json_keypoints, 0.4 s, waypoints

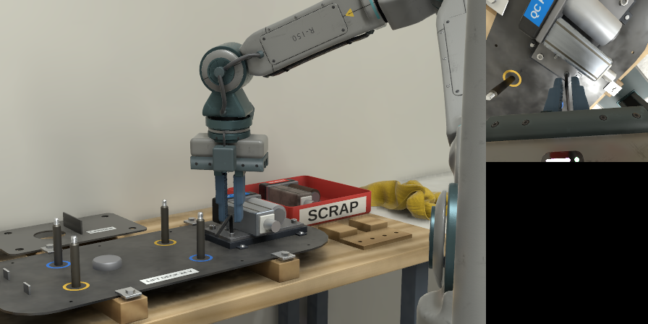R 542 40 886, 5 -4 -100, -66 -75 0, 13. Camera -496 608 1192, 85 -48 -19, -49 -87 0
{"arm": {"points": [536.0, 45.6, 1006.2, 552.5, 52.8, 886.5, 530.9, 28.1, 886.5]}}

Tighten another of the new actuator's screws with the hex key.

{"arm": {"points": [535.5, 46.2, 1006.3, 547.8, 48.4, 886.6, 534.7, 33.4, 886.6]}}
